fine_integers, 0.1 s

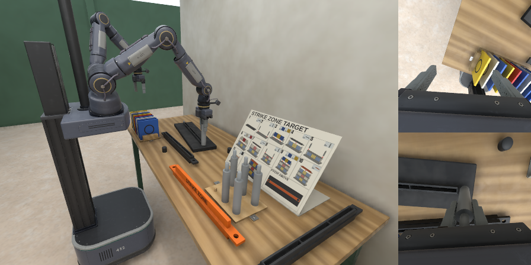R 536 -294 130, 0 0 -100, 0 -100 0, 27. L 341 361 272, 0 0 -100, 29 -96 0, 110. Base. Camera 10 -1196 502, 45 82 -35, 88 -48 0
53624,-29405,13031,-31381,-16,36,2716,34139,36055,27231,31022,4647,-3,11000,0,0,0

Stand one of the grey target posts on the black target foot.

53637,-29320,12484,-31403,-18,22,1765,34149,36038,27232,31031,4649,-1,11000,1,2,0
